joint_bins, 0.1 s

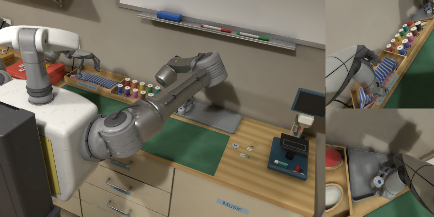R joints 98 45 -108 82 -109 69 -74, 714 -203 26, 0 0 -100, 75 -67 0, 31, tips 15 27 134, 25 73 135, 6 75 135, -11 69 131. L joints 105 81 -124 119 48 -19 62, 656 288 118, 12 -6 -99, -88 46 -14, 77, tips 11 -4 134, 25 -97 135, 6 -98 135, -12 -98 131. Torso joints 606. Base. Camera -465 -562 851, 77 30 -56, 40 -91 7

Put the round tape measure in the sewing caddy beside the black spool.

129 128 128 128 128 128 128 40 128 128 128 128 128 128 128 128 128 128 128 128 128 128 128 128 128 128 128 189 128 128 128 128 128 128 128 128 128 128 128 128 128 128 128 128
